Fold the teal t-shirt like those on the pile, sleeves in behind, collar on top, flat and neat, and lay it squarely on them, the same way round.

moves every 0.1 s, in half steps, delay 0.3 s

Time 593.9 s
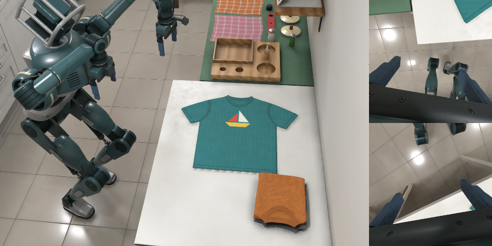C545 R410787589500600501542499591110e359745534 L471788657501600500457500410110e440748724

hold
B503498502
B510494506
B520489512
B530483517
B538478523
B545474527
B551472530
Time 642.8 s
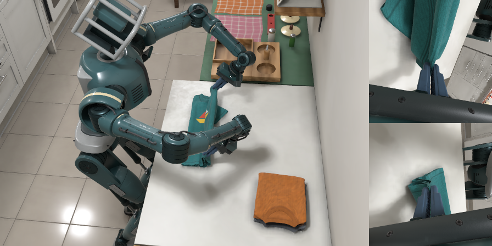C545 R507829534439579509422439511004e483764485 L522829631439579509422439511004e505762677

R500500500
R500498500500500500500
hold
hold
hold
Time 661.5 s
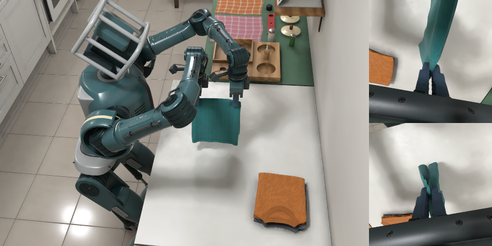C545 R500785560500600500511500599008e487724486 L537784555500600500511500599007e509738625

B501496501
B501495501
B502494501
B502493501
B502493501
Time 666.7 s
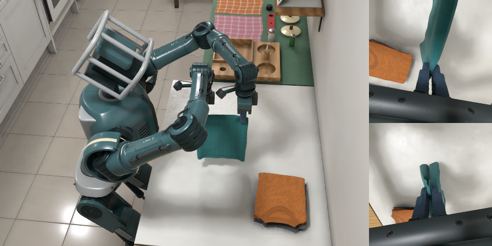C545 R504785537500600500508500600008e494724462 L541784534500600500508500600007e512738602

R508498481500480500500 L507498507502480500500
R508498481500478500500 L507498505500480500500
R510498481500480500500 L507498505500480500500
R511498478500480500500 L507498505500478500500
R511498474500478500500 L507498505500478500500
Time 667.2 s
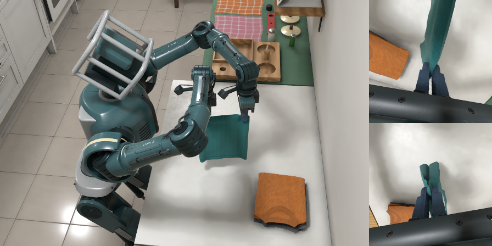C545 R506785533500600500494500600008e495726459 L543784535500600500494500600007e511738603

R513498474498476500500 L506498503500476500500
R515498474498474500500 L506498503500476500500e496490499
R517498472500474500500 L506496501500474500500
R518496469500474498500 L506496499500474500500
R518496469500474498500 L506498499502474500500
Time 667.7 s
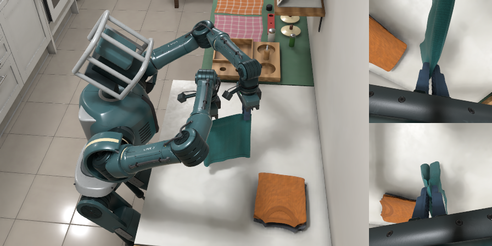C545 R509784527500600500474500596007e495729453 L545783537500600500474500596007e511738603

R520498469500474500500 L506498499502474500500
R522498467498474500500e495510476 L506496497500472500500
R524496465498472500500e493508477 L505496495500472500500
R526496464500472500500e495512474 L503498494500472500500
R527498462500472500500e495514474 L503498492500470500500
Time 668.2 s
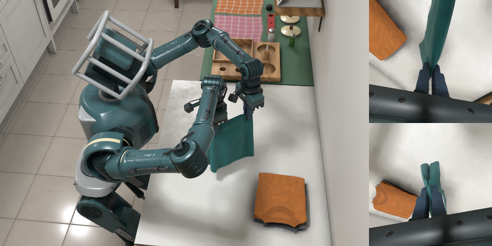C545 R514783518500600500451500587007e494733446 L546782536500600500451500587007e511736602

R527498462500470500500 L503496490500470500500
R527498462498470500500 L503496490500470500500
R531496460498470500500 L502498488500470500500
R533498459500468500500 L504498485500470500500
R533498459500468500500 L504498481500470500500e497490480
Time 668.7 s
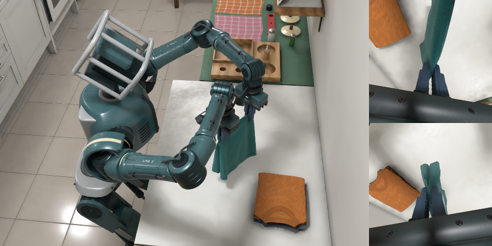C545 R522782508500600500429500571007e493736439 L547782534500600500429500571007e511735599

R533498459500468498500 L501498480500468498500
R535498459498468498500 L499496480500468498500
R535498459498468498500 L499498478498468500500
R537498459498468498500 L501500476496468501500
R537498459498468498500 L500500472494468501500
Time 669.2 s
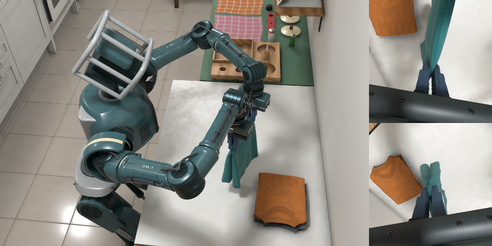C545 R530782497500600500412500547007e492741434 L548781529500600500412500547007e510733595

R539500461498468498500 L500498470492468501500
R539500461498468498500 L500498468492468499500e496494484
R539500461496468499500e498500498 L498500466490468499500e496492486
R539498461496468497500 L498500466488468500500
R540498463496466497500 L499500464486468502500
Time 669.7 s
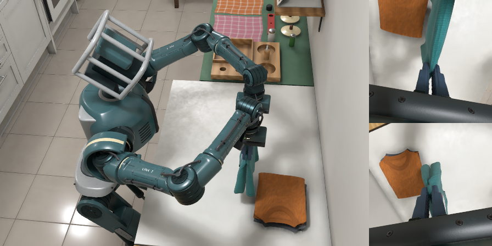C545 R541782486501600499402502519007e491744432 L548781522500600495402501519007e510733590

R539502461494466497500 L499500460484468502500
R540502463494468497500 L499500458482466502500
R538502465494468497500 L499500460482468504500
R538502467493468495500 L499502458480468505500e499498494
R538502467491468495500 L500502456478468505500
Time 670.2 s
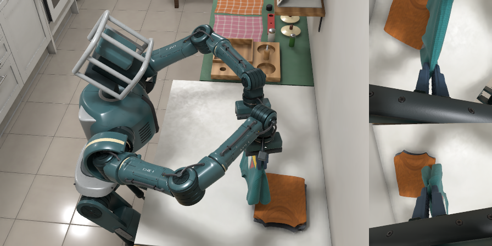C545 R552782476504600496401504488007e492745432 L547781512503598482401501488007e510732587

R536502467492468497500 L500502456479468507500
R534502469492468497500 L500502456479470507500
R535504471492470497500 L500504454479470509500
R535504471492470497500 L498502454477470509500
R533506474492470497500 L500502454477470509500
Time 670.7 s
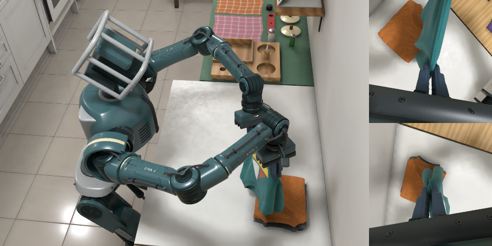C545 R562782467509599492409505460007e493746434 L547781500506594466409491460007e510733586

R531506474492470497500 L500504454477470511500e501504492
R529504476490470497500 L500506454477472513500e503506490
R529504478490472497500 L502504453477474513500e503508490
R527506478490472497500 L502504455477474513500
R525506479492472499500 L502504455477474513500
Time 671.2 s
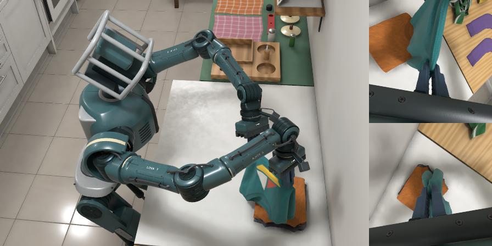C545 R570784460514598488424503436007e495747436 L547782487509586449425472440007e511735584

R524506481492474499500 L500506456479476513500
R524506483490474499500 L503506457480478515500
R522508485490474499500 L503506459480478515500
R520508485490476499500 L503506459480478515500
R518506486492476499500 L501506460482480514500
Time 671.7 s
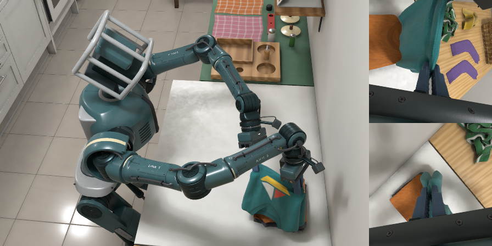C545 R577785454518597484442498418007e497748439 L548784474512575435445451432007e512738580

R517506488492476499500 L503504461484482514500e499508476
R517506490492478501500 L503506463486484516500e497508476
R515506490492480501500 L504506465486484516500
R513506490492480501500 L502506467488484514500
R511508491494482501500 L502506469490486513500
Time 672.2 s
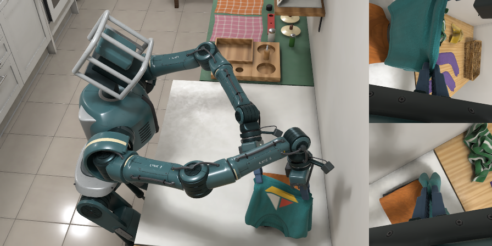C545 R582787451522596481462491408007e499749441 L549785463515566426466434434007e513742574

R509506495494482503500 L502506471492488513500
R510506497494484503500 L503506475494490513500
R506502497 L500504486
R502500498500496500500
L500498500
